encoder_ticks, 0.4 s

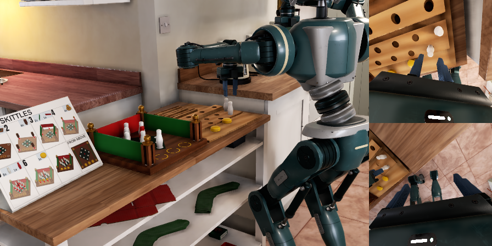R joints 120 41 -93 108 -63 98 -112, 389 -150 1049, 0 0 -100, 0 -100 0, 110. L joints 84 41 -87 110 -95 91 63, 420 142 847, 0 0 -100, -12 -99 0, 35. Torso joints 307. Base. Camera -1144 1167 1295, 85 -43 -30, -46 -89 -4
3414,2517,984,3281,1328,3166,779,110,2998,2510,1055,3303,967,3078,2760,35,307,0,0,2048

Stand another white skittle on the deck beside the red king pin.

3414,2517,984,3281,1328,3166,779,110,2980,2511,1046,3303,947,3061,2759,35,307,0,0,2048
